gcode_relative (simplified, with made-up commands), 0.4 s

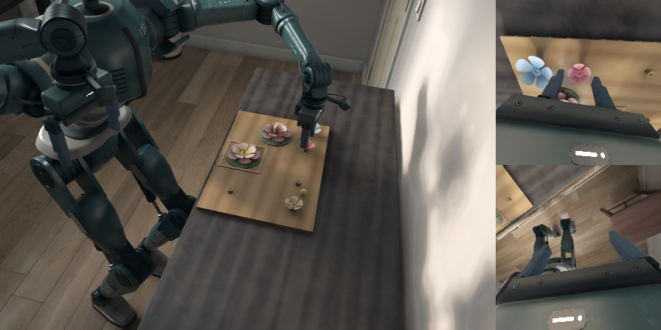R 293 -296 332, 0 0 -100, 0 -100 0, 110. L 519 268 59, 1 0 -100, 8 -100 0, 53. Base. Camera 814 -706 832, -33 67 -67, 87 49 5

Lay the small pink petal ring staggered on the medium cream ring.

T2 G91 G1 X1.8 Y-1.2 Z-11.2 A0.0 B0.0 C0.0 S42.6
